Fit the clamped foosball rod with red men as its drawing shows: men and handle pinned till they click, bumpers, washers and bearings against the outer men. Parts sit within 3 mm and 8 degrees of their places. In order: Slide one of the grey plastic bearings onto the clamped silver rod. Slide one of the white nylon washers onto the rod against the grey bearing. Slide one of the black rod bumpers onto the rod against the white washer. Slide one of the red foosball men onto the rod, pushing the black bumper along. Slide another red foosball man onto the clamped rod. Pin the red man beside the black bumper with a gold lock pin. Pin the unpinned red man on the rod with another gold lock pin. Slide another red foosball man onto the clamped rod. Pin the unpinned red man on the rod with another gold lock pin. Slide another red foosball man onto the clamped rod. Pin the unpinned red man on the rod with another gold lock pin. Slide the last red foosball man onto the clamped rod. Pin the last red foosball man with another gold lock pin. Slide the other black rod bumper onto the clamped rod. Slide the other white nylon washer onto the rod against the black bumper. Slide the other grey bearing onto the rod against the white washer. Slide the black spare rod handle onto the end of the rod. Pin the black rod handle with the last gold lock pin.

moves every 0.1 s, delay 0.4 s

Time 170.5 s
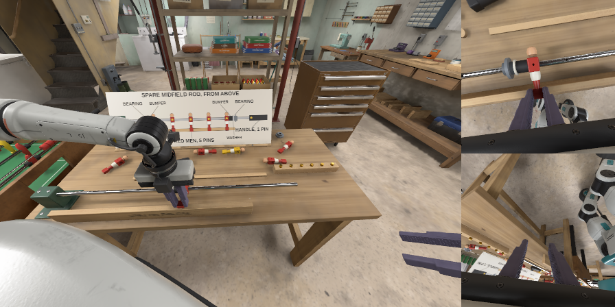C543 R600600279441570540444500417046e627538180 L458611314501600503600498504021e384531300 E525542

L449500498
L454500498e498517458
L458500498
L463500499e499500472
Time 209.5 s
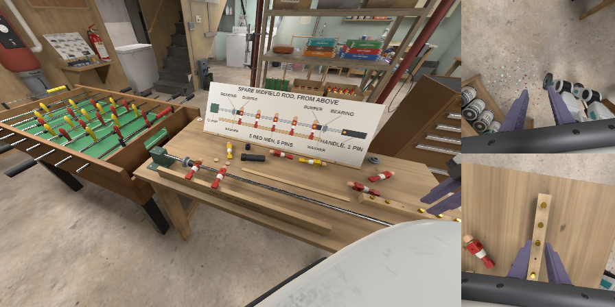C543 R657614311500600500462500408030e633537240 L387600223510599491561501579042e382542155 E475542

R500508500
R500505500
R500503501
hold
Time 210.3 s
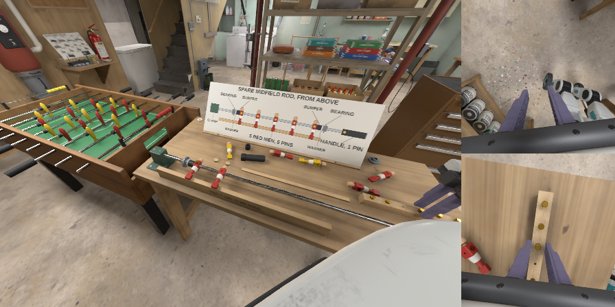C543 R656620311500600500462500408030e633538241 L387600223510599491561501579042e382542155 E475542

hold
hold
hold
hold
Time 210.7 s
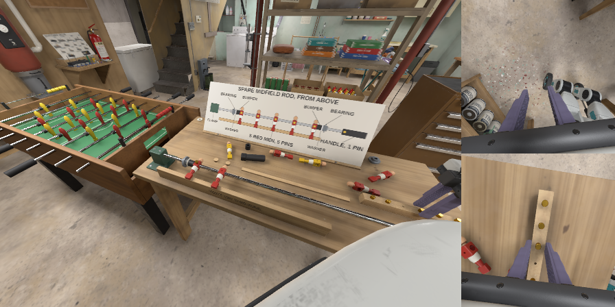C543 R656620311500600500462500408030e633539241 L387600223510599491561501579042e382542155 E475542

hold
R500491500
R500481500
R499473499
R495468500500497500500e500497498
R479474504500487500500
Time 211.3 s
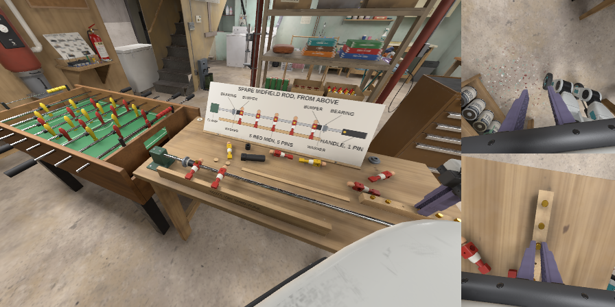C543 R656620311500600500462500408012e633539241 L387600223510599491561501579042e382542155 E475542

R460485509500476500500
R447493512499469500500
R441496513499465501500e501500509
R440497513499464501500e502504515
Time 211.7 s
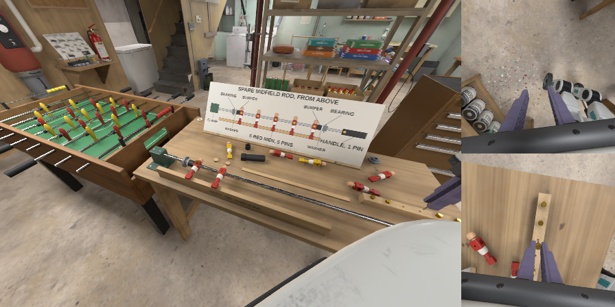C543 R656610311500600500462500407012e633537239 L387600223510599491561501579042e382542155 E475542

R439496513500464501500
R439497514500464501500
R439497513500464501500
R439496513500464501500e498503535
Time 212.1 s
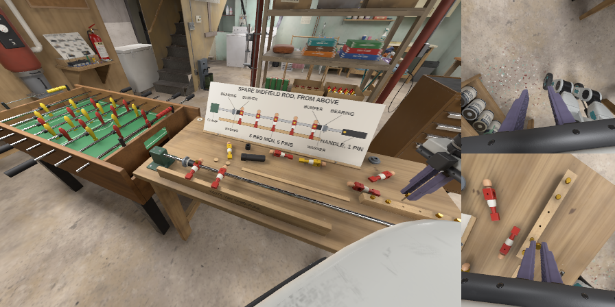C543 R634604316501600500507500400012e633535241 L387599223510599491561501579042e382542155 E475542

R439497513500464501500e495505542
R440497513499464501500e492504546
R440496513500464501500
R439496513500464501500
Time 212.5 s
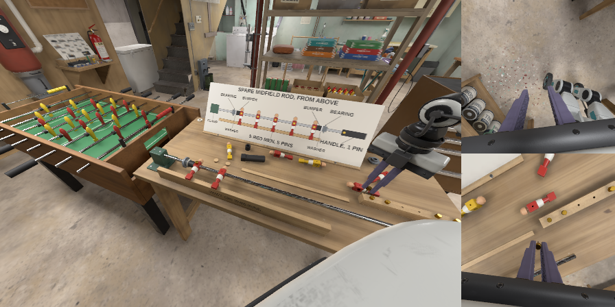C543 R607603322501600500559500420012e634536252 L387600223510599491561501579042e383542155 E475542

R439496513500464501500
R440497513500464501500
R440497514500464501500
R439497514500464501500e462500549
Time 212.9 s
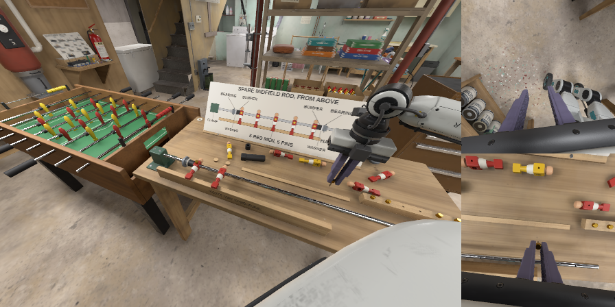C543 R580601328500600500593499464012e630537272 L387599223510599491561501579042e382542155 E475542

R439497513501465501500e457499545
R440496513501465501500e454499540
R440496513500464501500e450500536
R439496513500464501500e448499529
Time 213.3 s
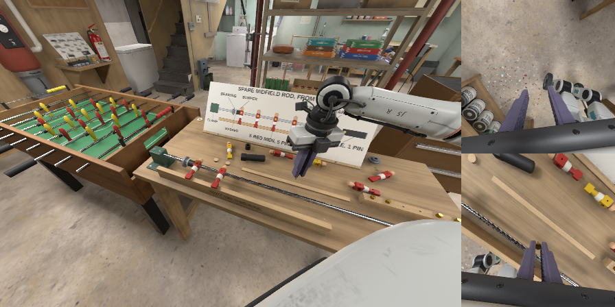C543 R553599334500600499598500520012e617538297 L387599223510599491561501579042e382542155 E475542

R439497514501464501500e446498525
R439496514501464501500e444497520
R443497513501466501500
R459504509501475501500
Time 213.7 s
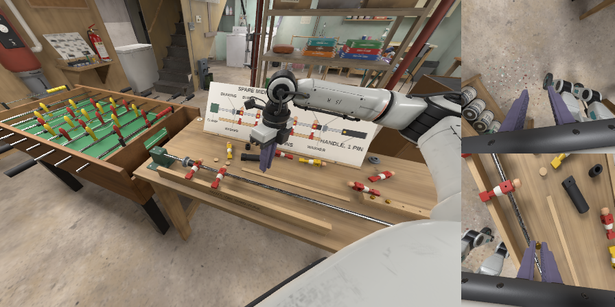C543 R526598340500600499573501568012e596538315 L387600223510599491561501579042e382542155 E475542

R476509506501486501500
R491507503501494502500
R498503501500498501500
hold
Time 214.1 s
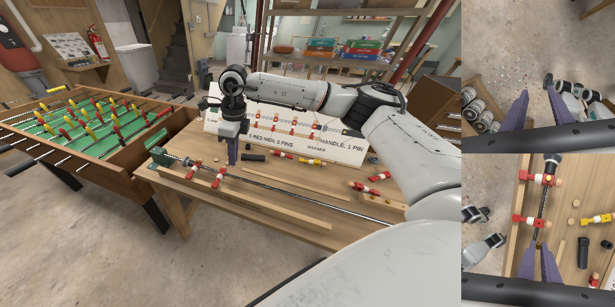C543 R502596345501600499532501595012e570537325 L387600223510599491561501579042e382542155 E475542

hold
R499503500
R498505500
R498506501501500500500
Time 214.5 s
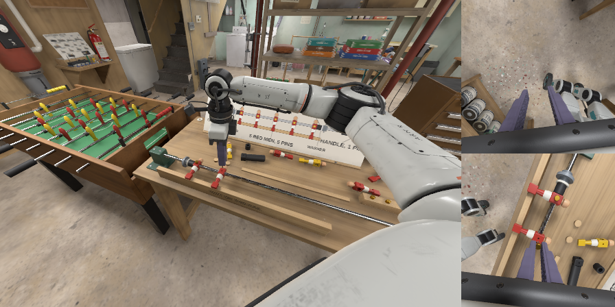C543 R493599347500600500512500599012e565538326 L387600223510599491561501579042e382542155 E475542

R498505501
R499506500
R500507500
R500509500
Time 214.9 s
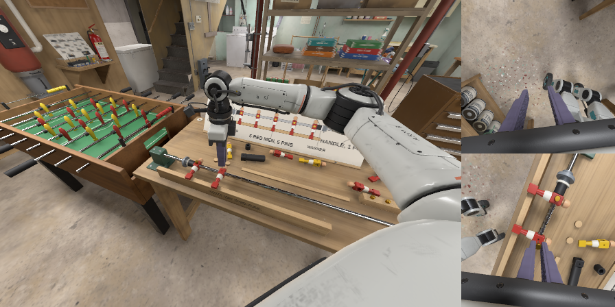C543 R492600347500600499513501599012e564539326 L387600223510599491561501579042e382542155 E475542

R500509500
R500508499
hold
R500503501
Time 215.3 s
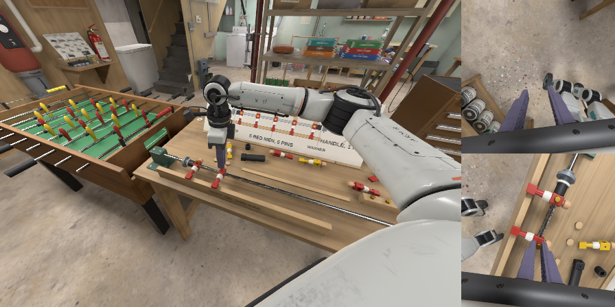C543 R492603348500600500513500599012e564540326 L387600223510599491561501579042e382542155 E475542

hold
R500501501
R500504501
R500507501
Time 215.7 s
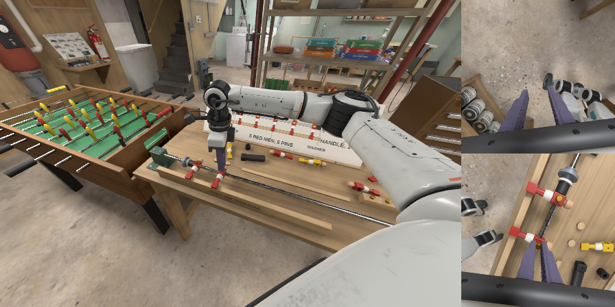C543 R492605347500600500513500599012e564541326 L387600223510599491561501579042e383542155 E475542

R500511501
R500512501499501499500
R500513501
R501516500
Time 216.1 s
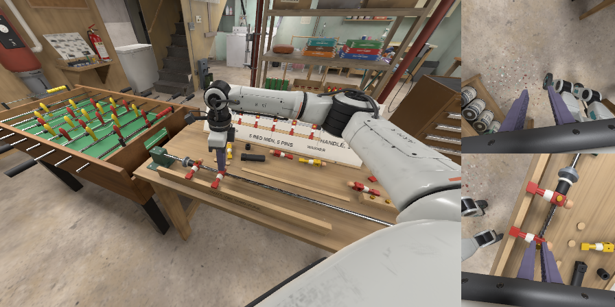C543 R492606347500600500513500599012e564541326 L387600224510599491561501579042e382542155 E475542

R501513500
R501510500
hold
hold
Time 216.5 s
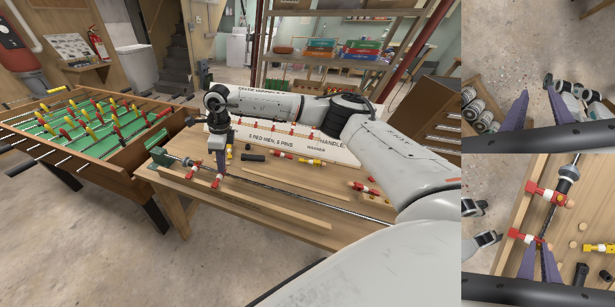C542 R492609348500600499513501599012e563543327 L387600224510599491561501579042e382542155 E475542

R500505500
R500502500499500499518
R500501500
hold
hold
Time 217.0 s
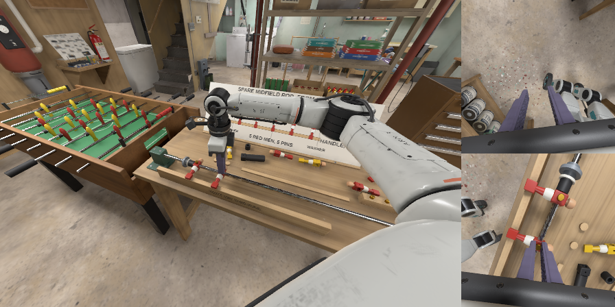C542 R492610348500600500513500599012e563543326 L387600224510599491561501579042e382542155 E475542

hold
hold
R501498500
R501490501
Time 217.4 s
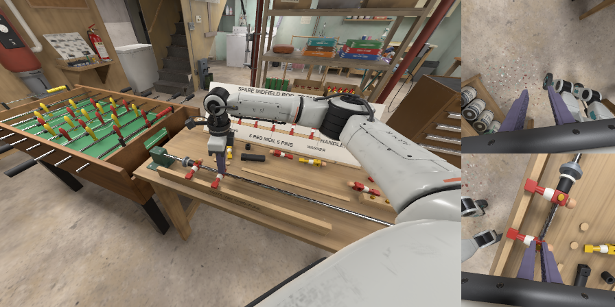C543 R492610347501600499513501599020e563543326 L387600223510599491561501579042e382542155 E475542

R505484503500500500512
R520488510500501500500
R538496517500502500500
R549503522500503500500
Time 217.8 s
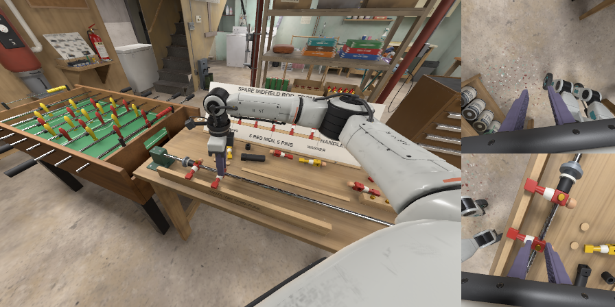C543 R492610347501600499513501599030e563543326 L387600223510599491561501579042e382542155 E475542

R554507524500503500500
R555508524500503500500
R555508525501503500500
R555508525501503500500
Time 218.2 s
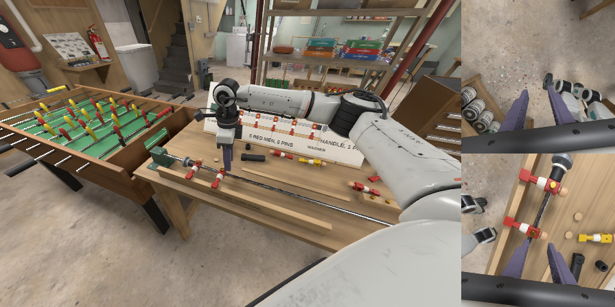C543 R501605352501600499515501599042e570541325 L387600224510599491561501579042e383542155 E475542

R555508525500503500500
R554507525500503500500
R554507525501503500500e518498490
R553507524501503499500e513497493
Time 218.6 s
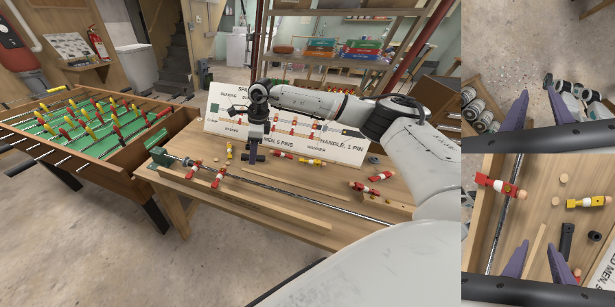C543 R522608361500600499519501598042e587542320 L387600223510599491561501579042e382542155 E475542

R550507523501503499500
R542506519500503500500
R534504515500502500500
R523503510
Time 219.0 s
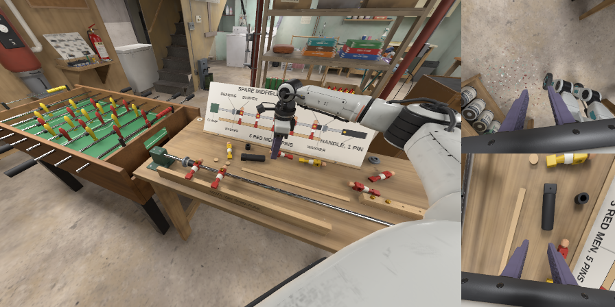C543 R550612373500600499524501597042e597542315 L387600223510599491561501579042e383542155 E475542

R514502506501501499500
R506501503
hold
hold
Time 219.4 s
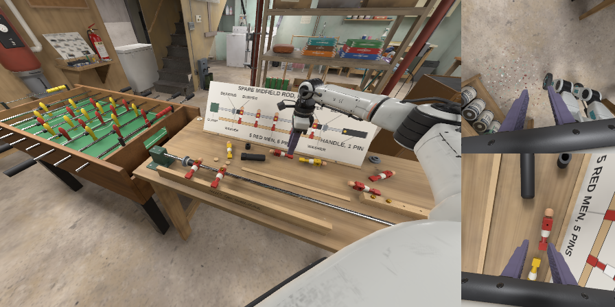C543 R569614381499600499528501596042e599542313 L387599224510599491561501579042e382542155 E475542

hold
R500503501
R499507501500499500500
R499511500
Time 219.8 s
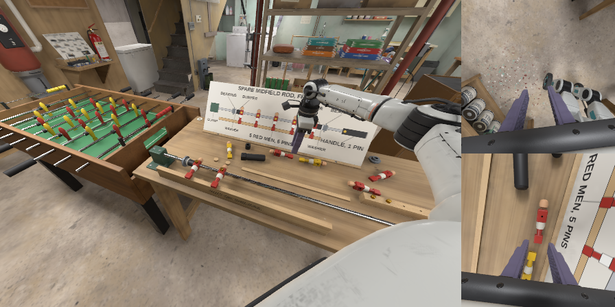C543 R573614383500600500529500596042e599542313 L387599223510599491561501579042e382542155 E475542

R499513500
R500515500
R500515500
R500513500
R500509500
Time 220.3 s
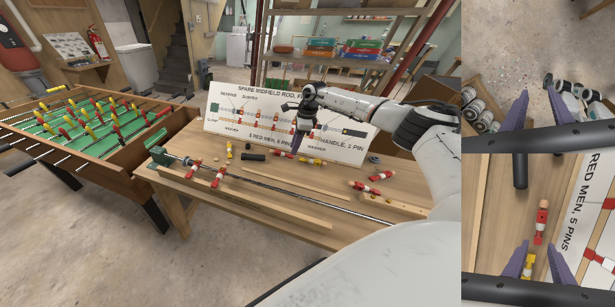C543 R572616383500600500528500596042e599543313 L387599223510599491561501579042e382542155 E475542

R500506500
R500503500
R500501500
R500500500500500500460
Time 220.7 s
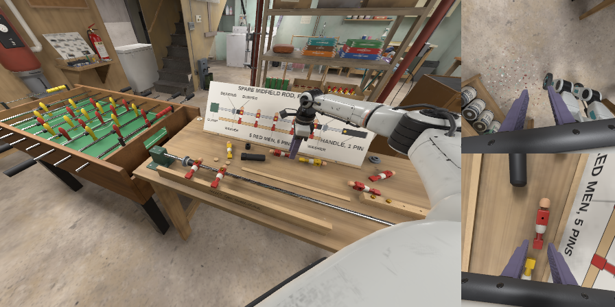C543 R572623383500600500528500596042e598545314 L387599223510599491561501579042e382542155 E475542

R500500500500500500460
R500500500500500500460
hold
R500500500500500500469
hold
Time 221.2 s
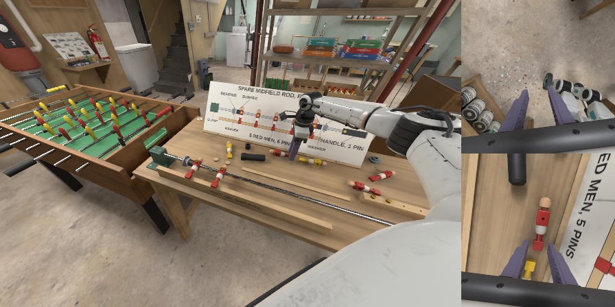C543 R572625383500600500528500596042e598546314 L387599223510599491561501579042e382542155 E475542

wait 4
R500492500
R500482499
R499473489
R497467478
